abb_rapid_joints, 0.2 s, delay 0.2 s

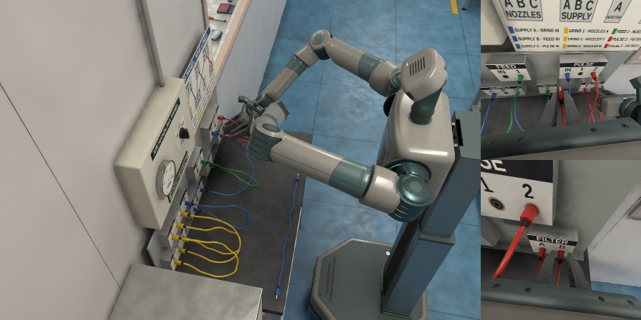R joints 86 47 -122 91 26 -37 -89, 781 -355 82, 71 0 -71, 0 -100 0, 30. L joints 102 -6 -117 93 51 -67 -60, 693 -164 237, 71 -10 -70, 1 -99 16, 16. Torso joints 787. Base. Camera 325 1038 1515, 18 -63 -75, -97 -23 -4
T_ROB_R: MoveAbsJ [86.0,46.6,-122.1,91.3,25.8,-36.7,-89.0], vmax, fine, tool0;
T_ROB_R: g_MoveTo 29.5;
T_ROB_L: MoveAbsJ [101.6,-5.9,-116.8,92.6,50.9,-67.3,-59.6], vmax, fine, tool0;
T_ROB_L: g_MoveTo 15.5;
Set_torso [786.9];
Set_base [0.0,0.0,0.0];

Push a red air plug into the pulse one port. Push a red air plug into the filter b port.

T_ROB_R: MoveAbsJ [87.4,48.5,-122.2,95.4,25.5,-38.9,-88.9], vmax, fine, tool0;
T_ROB_L: g_MoveTo 0.0;
Set_base [-0.1,0.0,0.0];
